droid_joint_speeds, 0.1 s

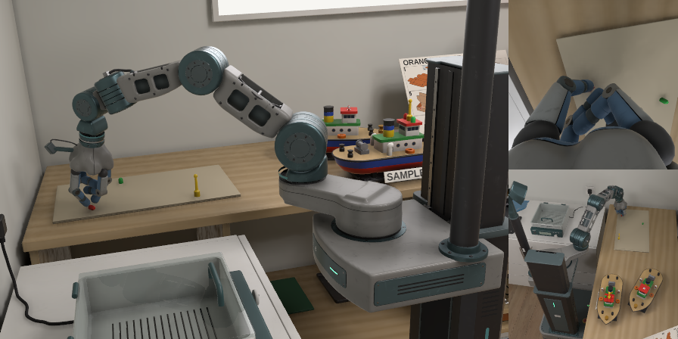R joints 53 -29 45 67 12 54 109, 642 -393 39, 15 -20 -97, -80 -60 0, 5, tips 0 -12 158, -23 0 97, 0 12 158, 14 0 131. Torso joints 575. Base. Camera 548 1013 557, -22 -92 -32, -97 25 -4

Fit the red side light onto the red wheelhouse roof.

[-0.02, 0.02, -0.05, -0.03, 0.03, 0.07, -0.03, 0.97, 0.000, 0.000, 0.000, 0.000, 0.000, 0.000, 0.000, 0.000, 0.000, 0.000, 0.000, 0.000, 0.000, 0.000, 0.000, 0.00]
